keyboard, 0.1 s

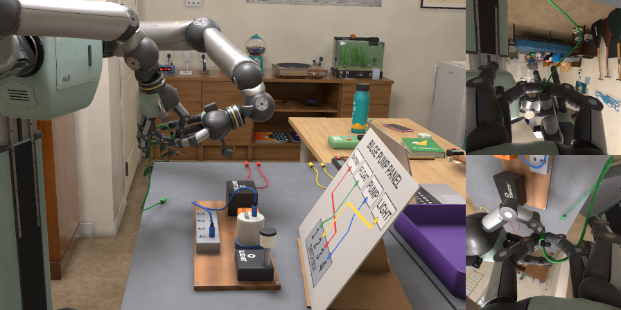R -138 331 1302, 24 88 41, -90 36 -23, 6, tips 0 -14 144, 23 78 145, 0 9 145, -23 78 145. L -136 347 1308, -91 36 -22, 24 0 -97, 5, tips 0 13 128, 23 -78 145, 0 -9 130, -23 -78 145. Base. Camera 551, 1 28 96, 100 -3 0

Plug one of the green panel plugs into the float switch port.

R> x6 L> x5 thumb 0 4 2 middle 0 -7 4
